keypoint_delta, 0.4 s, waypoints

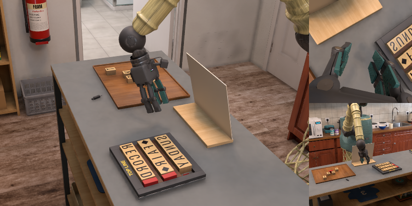R 36 662 1128, 38 90 -19, -43 0 -90, 52. Base. Camera 752, 2 51 86, 100 -4 0

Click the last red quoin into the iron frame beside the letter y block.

R472500629487501539529502526 B500500500
